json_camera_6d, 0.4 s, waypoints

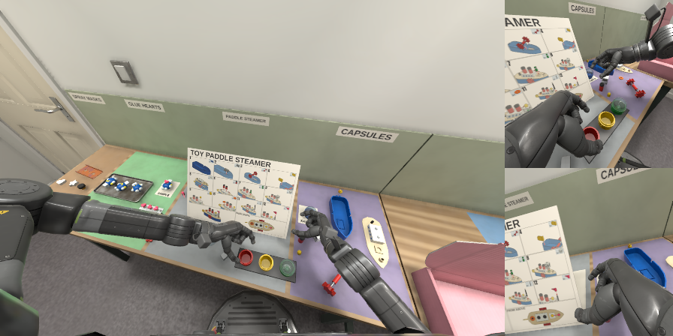R 167 193 605, -64 15 75, 54 -60 58, 40, tips 15 9 125, 15 84 125, 6 43 75, -10 40 66, -21 39 60. L -24 265 555, 49 82 29, -64 56 -52, 40, tips 15 -9 125, 15 -84 125, 7 -43 74, -10 -40 66, -21 -39 59. Base. Head -1 46. Camera 677, 0 -70 -72
{"right": {"position": [0.167, 0.193, 0.605], "rotation": [-0.545, -0.782, -0.302, 0.544, -0.604, 0.583], "gripper": 0.040, "thumb": [0.015, 0.009, 0.125], "index": [0.015, 0.084, 0.125], "middle": [0.006, 0.043, 0.075], "ring": [-0.010, 0.040, 0.066], "little": [-0.021, 0.039, 0.060]}, "left": {"position": [-0.024, 0.265, 0.555], "rotation": [0.589, -0.070, -0.805, -0.644, 0.562, -0.519], "gripper": 0.040, "thumb": [0.015, -0.009, 0.125], "index": [0.015, -0.084, 0.125], "middle": [0.007, -0.043, 0.074], "ring": [-0.010, -0.040, 0.066], "little": [-0.021, -0.039, 0.059]}, "base": [0.000, 0.000, 0.000], "head": [-0.011, 0.801]}

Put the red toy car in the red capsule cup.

{"right": {"position": [0.166, 0.193, 0.604], "rotation": [-0.544, -0.783, -0.302, 0.544, -0.603, 0.583], "gripper": 0.041, "thumb": [0.015, 0.009, 0.125], "index": [0.015, 0.084, 0.125], "middle": [0.006, 0.043, 0.075], "ring": [-0.010, 0.040, 0.066], "little": [-0.021, 0.039, 0.060]}, "left": {"position": [-0.156, 0.250, 0.569], "rotation": [0.691, -0.253, -0.677, -0.350, 0.703, -0.620], "gripper": 0.039, "thumb": [0.015, -0.009, 0.124], "index": [0.015, -0.083, 0.125], "middle": [0.007, -0.044, 0.074], "ring": [-0.010, -0.040, 0.066], "little": [-0.021, -0.039, 0.059]}, "base": [0.000, 0.000, 0.000], "head": [-0.011, 0.801]}
